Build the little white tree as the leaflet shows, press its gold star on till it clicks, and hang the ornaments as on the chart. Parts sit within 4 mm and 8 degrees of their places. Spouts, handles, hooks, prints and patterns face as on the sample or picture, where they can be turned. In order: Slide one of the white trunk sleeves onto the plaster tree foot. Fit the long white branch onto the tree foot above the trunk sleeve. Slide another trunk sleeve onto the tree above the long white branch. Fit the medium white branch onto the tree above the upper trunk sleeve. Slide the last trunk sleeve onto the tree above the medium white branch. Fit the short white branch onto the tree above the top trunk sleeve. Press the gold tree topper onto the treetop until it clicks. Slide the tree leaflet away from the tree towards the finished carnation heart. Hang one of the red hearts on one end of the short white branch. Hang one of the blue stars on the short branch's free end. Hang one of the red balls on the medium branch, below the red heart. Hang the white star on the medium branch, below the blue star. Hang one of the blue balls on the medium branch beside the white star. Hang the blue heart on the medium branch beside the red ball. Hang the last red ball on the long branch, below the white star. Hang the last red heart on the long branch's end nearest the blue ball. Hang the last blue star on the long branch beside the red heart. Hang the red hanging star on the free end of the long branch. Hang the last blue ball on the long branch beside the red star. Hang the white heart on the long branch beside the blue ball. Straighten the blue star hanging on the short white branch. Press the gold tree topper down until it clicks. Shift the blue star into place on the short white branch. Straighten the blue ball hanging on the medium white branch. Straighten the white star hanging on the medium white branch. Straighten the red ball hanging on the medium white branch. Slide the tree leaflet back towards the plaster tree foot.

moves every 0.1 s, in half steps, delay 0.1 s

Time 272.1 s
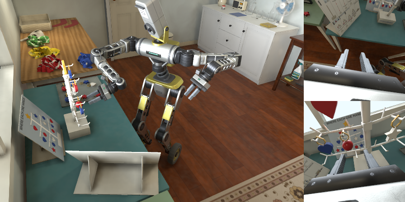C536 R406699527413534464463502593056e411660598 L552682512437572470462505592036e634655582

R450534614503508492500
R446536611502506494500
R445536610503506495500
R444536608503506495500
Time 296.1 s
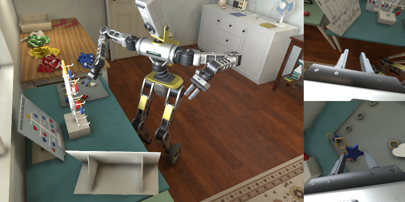C536 R374735624439576481503527596054e409656696 L552682512437572470461505592036e634654582

R529480381473496545500
R528480380472498544500
R522478378469498544500e464556346
R516476379468498546500
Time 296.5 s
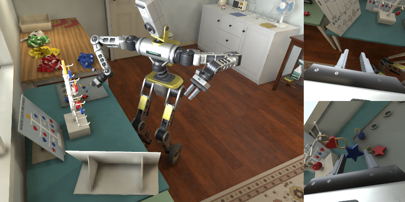C536 R380731598419548467489544589054e395666670 L552682512437572470461505592036e634654582

R510476388468498546500
R507480400470498540500
R503484426477498530500
R502490455485498519500
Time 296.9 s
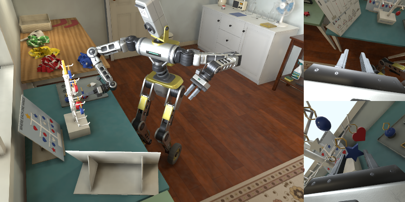C536 R383726574410510459471557577054e395678642 L552682512437572470461505592036e634654582

R500496478
hold
hold
hold
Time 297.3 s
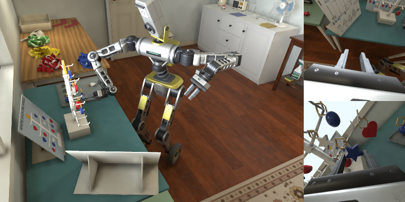C536 R383725568410500457466560573054e396681636 L552682512437572470461505592036e634654582

hold
R494500498
R488502496
R480504491
R472506488
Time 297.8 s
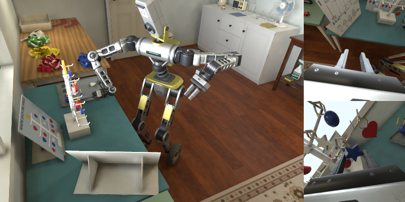C536 R381725568410500457466559573054e396680636 L552682512437572470461505592036e634654582

R469510485
R469512485e501496488
R473514486
R476514488
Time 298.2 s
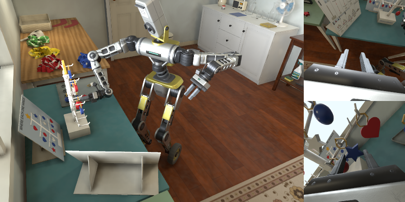C536 R374727564410500457466560573054e396680635 L552682512437572470461505592036e634654582

R486514492
R491512496
R497508498
hold
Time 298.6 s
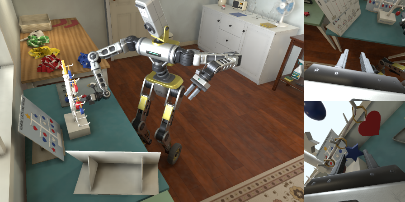C536 R371730563410500457466559573054e397681634 L552682512437572470461505592036e634655582

hold
R500500500
hold
hold
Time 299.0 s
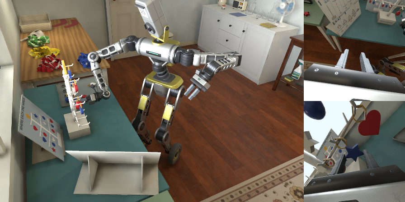C536 R371730563410500457466559573054e397681633 L552682512437572470461505592036e634655582

hold
R500500500500500500511
hold
hold
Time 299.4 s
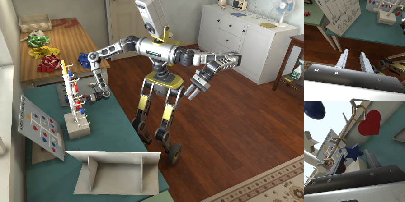C536 R371730563410500457466559573065e397681633 L552682512437572470461505592036e634655582

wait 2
R502500501
R509500504
R519500511
R531502519506500495500
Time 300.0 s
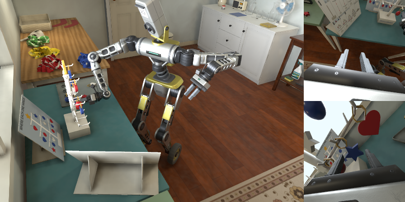C536 R372730563410500457466559573065e397681633 L552682512437572470461505592036e634655582

R540504530515500489500
R539506542525498478500
R527506553535496468500
R513504558541496463500
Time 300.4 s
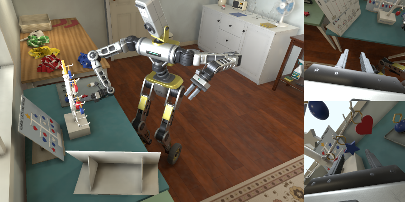C536 R380731569410513457470554579065e395679638 L552682512437572470461505592036e634655582

R504504561542494461500
R496504565543490459500e494438593
R490502571541488458500e505442601
R486502573540488457500e514448605
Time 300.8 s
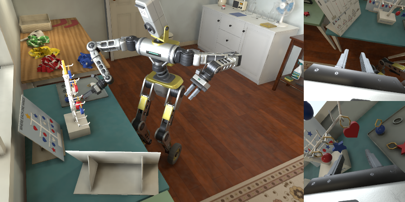C536 R381732583421550463479535591065e392667656 L552682512437572470462505592036e634655582

R481504572539486459500
R480506571537482458500
R478510570535482456500
R479512566534480455500
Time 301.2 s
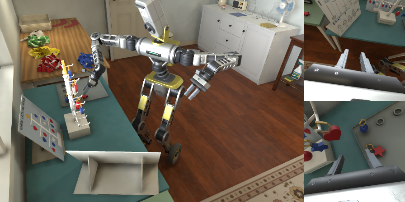C536 R377732598445580475476514596065e397659677 L552682512437572470462505592036e634654582

R483516563533478452500
R487522557530478453500
R492526550527478455500
R496526537522482462500
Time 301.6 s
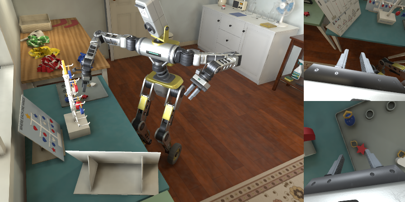C536 R373736612478597490465502594065e400658683 L552682512437572470461505592036e634654582

R500518524514488473500
R502510514508492486500
hold
R500502500501500498500
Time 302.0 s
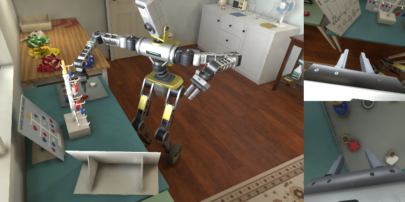C536 R373740617499600499456500590065e398658680 L552682512437572470461505592036e634654582

hold
hold
R500508500
R500518500
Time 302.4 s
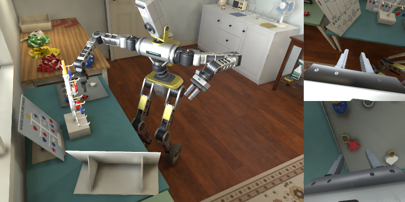C536 R373740617500600500456500590065e398658679 L552682512437572470461505592036e634654582

R500536500
R503550500
R503554500
R501552498
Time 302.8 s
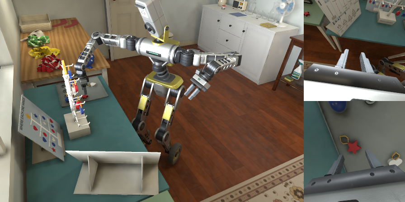C536 R373747617500600500456500590065e397659677 L552682512437572470461505592036e634654582

R500544500
R500534500
R500520500
R500510500
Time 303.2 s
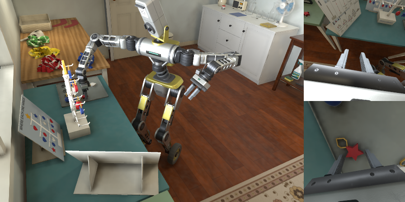C536 R373756617500600500456500590065e395661672 L552682512437572470461505592036e634654582

hold
hold
R500500500500500500494
hold
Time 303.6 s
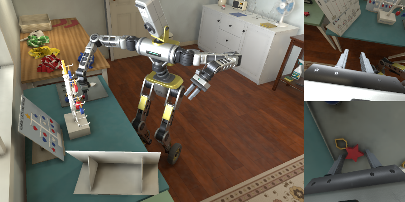C536 R373758617500600500456500590065e395661672 L552682512437572470461505592036e634654582

R500500500500500500494
hold
R500500500500500500494
hold
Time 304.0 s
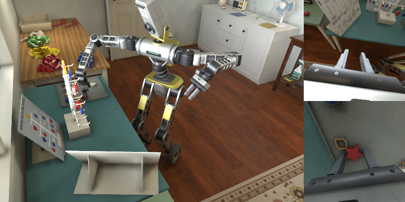C536 R373758617500600500456500590054e395661672 L552682512437572470461505592036e634654582

R500498500500500500494
R500494500
R500484500
R507466497499500502500
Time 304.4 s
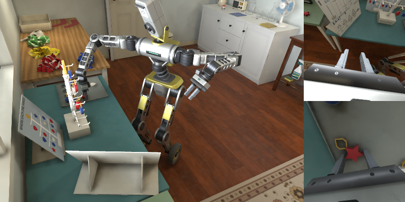C536 R373757617500600500456500590054e395661672 L552682512437572470461505592036e634654582

R516448491495502504500
R539438483488502506500
R560440474481504509500
R582454467479504512500
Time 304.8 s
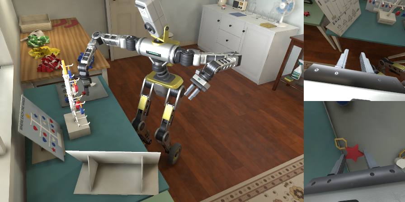C536 R379746615496600494457504590054e398659679 L552682512437572470461505592036e634654582

R594470460479504512500
R602484459480504511500
R603492457479504510500
R599494459481504509500
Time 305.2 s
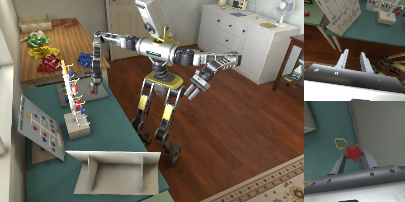C536 R399740606486597479459514590054e401659684 L552682512437572470461505592036e634654582

R590492463483504507500
R566492473485504507500e482506463
R540494484490502503500e488500472
R517496493496502502500
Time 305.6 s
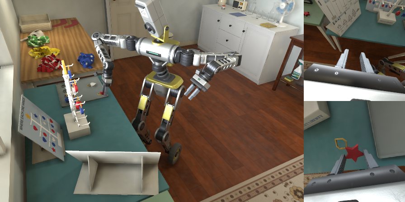C536 R416738600480593468460522589054e397660678 L552682512437572470461505592036e634654582

hold
hold
R500500500
B499500501
B495500508
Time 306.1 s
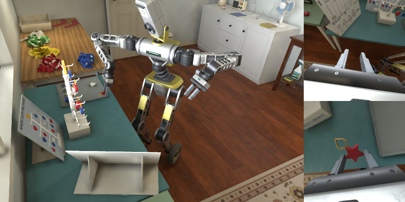C536 R417738599480592468461522589054e397660676 L552682512437572470461505592036e634654582

B487500521
B476499536
L505500504 B467499549
R500498500 B460498559
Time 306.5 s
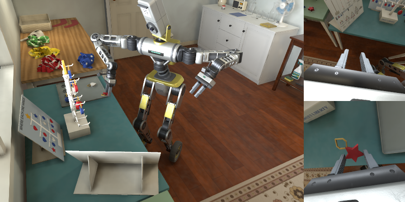C536 R423738597482593467454522586054e397660673 L565682521440572465455505589036e639654593

R501500498 B455497567
R501500499 L500498500 B452497572
B451497574
B452497572
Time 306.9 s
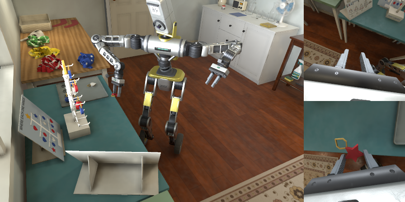C536 R440738596489592463438522575054e399660665 L595682550448572454438505578036e652655634

R500500500499498498500 B455497567
B461497559
R498500501500500500500 B469498548
B478499535
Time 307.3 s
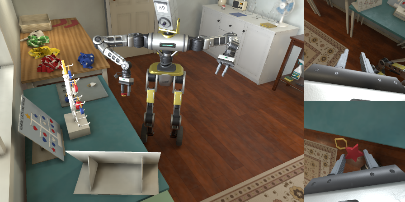C536 R456738598497592462424523561054e403660658 L617682583458571444424505565036e657655678

L498502496 B487500521
R499502498 B497500508
R497502499 L496502497 B508500503
B520500505
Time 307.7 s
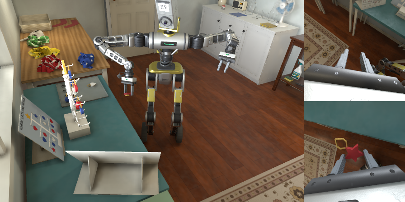C536 R461738598499592461421523557054e404660655 L621682592461571442420505560036e657655693

B531500509
B541501513
L501500497 B550501517
B557501519
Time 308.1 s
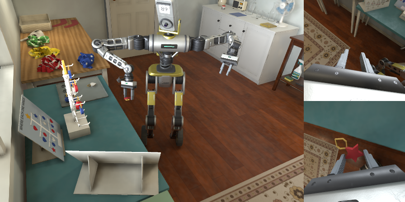C536 R462738582500592462419523554054e405660640 L623682580463572441419505558036e656654684

B562501520
R502500499 B566501522
R502500499 B567501523
B566502522
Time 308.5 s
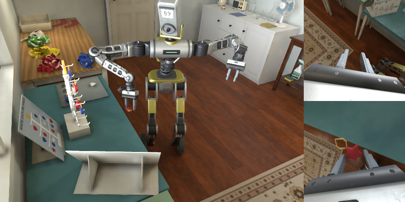C536 R469738550502592462416523549054e407660606 L629682558466572439415505553036e655654665

L501500502 B564502520
B559501519
B552500518
L498500501 B544500515
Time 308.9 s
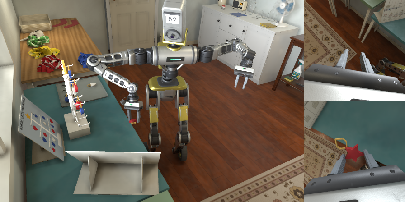C536 R476738520505592462413522544054e412660570 L636682537470572437412505547036e656654645

B535501511
B524501508
B513500504
R499498502 B504500499
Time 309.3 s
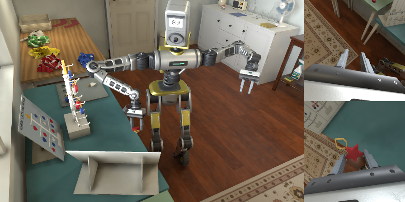C536 R481738504506592462412522541054e415660550 L640682527472572436411505545036e657654634

B502500492
B505500482
B509499472
L499500496 B513499463
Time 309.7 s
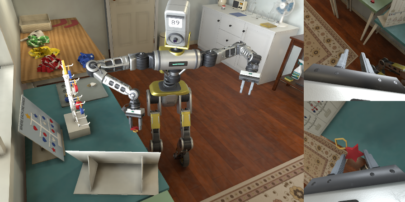C536 R478738505505592462413523544054e414660551 L638682522470572437412505548036e658654629

R498500501 B516500455
R498500501500502500500 L499500498 B518500447
B520499440
B522498434
